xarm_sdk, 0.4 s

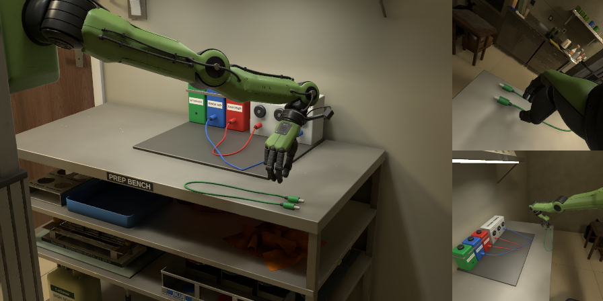R 423 -518 63, -6 3 -100, -100 7 6, 27, tips 15 26 124, 24 68 125, 6 68 125, -10 40 66. Base. Camera -844 -1140 654, 80 50 -35, 53 -85 0
arm.set_servo_cartesian([423.1, -518.0, 63.5, 176.7, 1.4, -94.4])
arm.set_gripper_position(240)
arm.move_thumb(15.1, 25.7, 124.1)
arm.move_index(23.9, 67.9, 125.5)
arm.move_middle(6.0, 67.9, 125.3)
arm.move_ring(-9.8, 40.2, 65.9)
base.move(0.0, 0.0, 0.0)

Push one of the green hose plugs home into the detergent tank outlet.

arm.set_servo_cartesian([424.5, -519.2, 63.1, 177.1, -0.5, -96.6])
arm.set_gripper_position(243)
arm.move_thumb(15.2, 25.7, 124.1)
arm.move_index(23.9, 67.8, 125.5)
arm.move_middle(6.0, 67.8, 125.3)
arm.move_ring(-9.8, 40.5, 65.4)
